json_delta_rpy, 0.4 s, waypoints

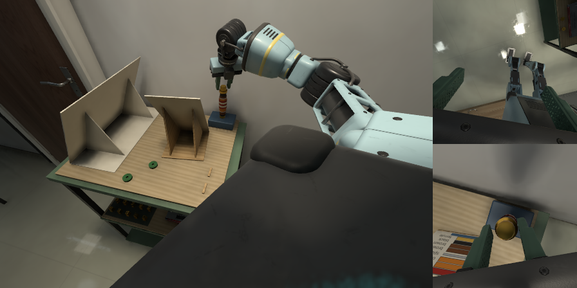R 563 -559 210, 29 -19 -94, -52 -85 1, 36. L 260 240 388, 0 0 -100, 0 -100 0, 110. Base. Head -46 46. Camera 115 -58 556, 49 -50 -71, -72 -70 0

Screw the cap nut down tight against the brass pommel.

{"right": {"position": {"x": -0.1, "y": -0.7, "z": -0.1}, "rotation": {"roll": 0.3, "pitch": 0.3, "yaw": 42.5}, "grip": 0.15}, "left": {"position": {"x": -0.1, "y": 0.2, "z": 0.2}}, "base": {"forward": -0.1, "left": 0.0, "turn_left": 0.0}}
